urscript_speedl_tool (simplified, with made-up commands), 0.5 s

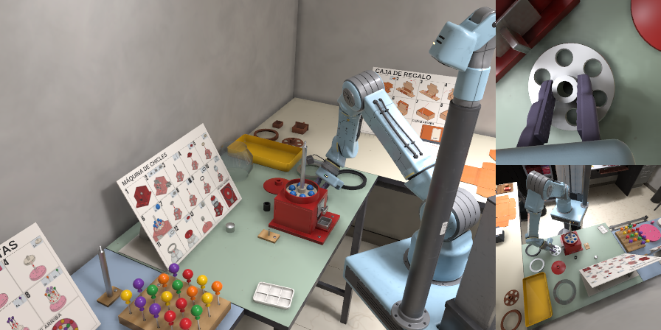R 235 893 1347, -56 76 -33, -51 1 86, 24. Base. Camera 918, 0 50 86, 100 0 0

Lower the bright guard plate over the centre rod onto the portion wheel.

speedl(in_tool([0.021, 0.000, -0.024, 0.00, 0.00, 0.00]), a=5)
rq_move(255)
set_base([0.000, 0.000, 0.000])
